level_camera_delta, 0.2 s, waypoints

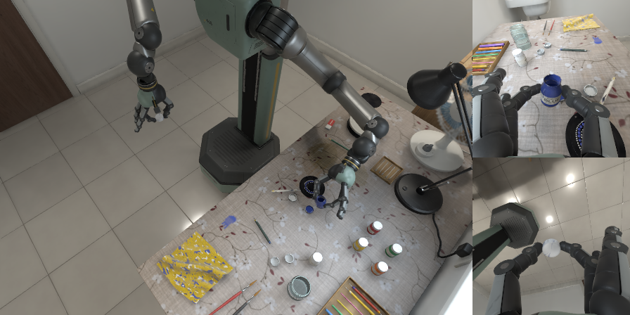R -276 759 683, 0 100 0, -89 0 -46, 24, tips 0 -22 144, 23 89 140, 0 20 146, -23 78 145. L 302 889 415, -62 46 -64, -65 17 74, 27, tips 0 23 144, 23 -78 145, 0 -21 146, -23 -78 145. Camera 965, 0 83 55, 100 0 0

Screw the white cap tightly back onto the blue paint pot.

R500500500500500500485t500514495i500500500m500479492r500500500 L500500500499500502485t500473488i500500500m500540478r500499500
